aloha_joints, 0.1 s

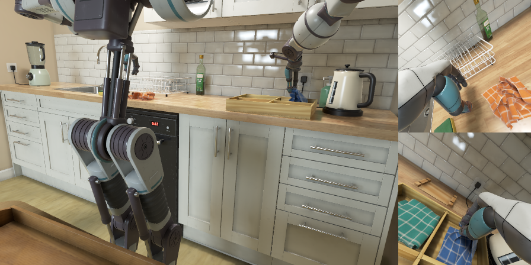R joints 110 61 -120 98 44 -37 68, 783 -390 1022, 18 -1 -98, 98 -2 18, 0, tips 21 45 154, 29 63 155, 6 67 155. L joints 120 82 -121 97 79 -43 20, 660 593 1072, 0 1 -100, -100 0 0, 45, tips 22 -25 153, 30 -91 154, 5 -91 155. Torso joints 552. Base. Camera -654 -606 1128, 86 45 -25, 47 -88 3
[2.101, 1.433, -2.104, 1.688, 1.378, -0.757, 0.348, 0.38, 0.022, -0.025, 0.153, 0.030, -0.091, 0.154, 0.005, -0.091, 0.155, 1.920, 1.065, -2.100, 1.711, 0.768, -0.640, 1.181, 0.00, 0.021, 0.045, 0.154, 0.029, 0.063, 0.155, 0.006, 0.067, 0.155, 0.552, 0.000, 0.000, 0.000]

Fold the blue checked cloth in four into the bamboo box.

[2.102, 1.433, -2.103, 1.688, 1.378, -0.757, 0.348, 0.38, 0.022, -0.025, 0.153, 0.030, -0.091, 0.154, 0.005, -0.091, 0.154, 1.880, 1.097, -2.072, 1.766, 0.618, -0.646, 1.290, 0.00, 0.025, 0.076, 0.141, 0.029, 0.043, 0.146, 0.007, 0.057, 0.149, 0.552, 0.000, 0.000, 0.000]
